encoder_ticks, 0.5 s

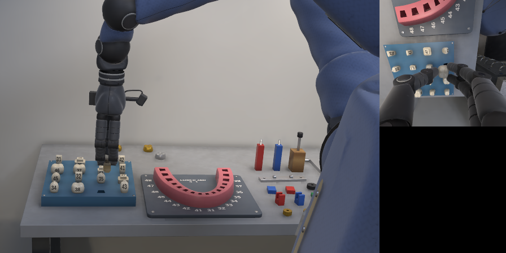R joints -32 131 28 115 -64 25 32, 662 -450 921, 2 -1 -100, -34 94 -1, 17, tips 0 -20 177, 15 19 178, -15 20 178. Torso joints 509. Base. Camera 94 777 1420, 27 -92 -30, -95 -31 7
1683,3543,2362,3354,1318,2329,2415,17,0,-20,177,15,19,178,-15,20,178,509,0,0,2048

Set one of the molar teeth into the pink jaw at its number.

1770,3435,2313,3355,1214,2315,2836,3,0,-12,174,15,14,176,-15,14,176,509,0,0,2048
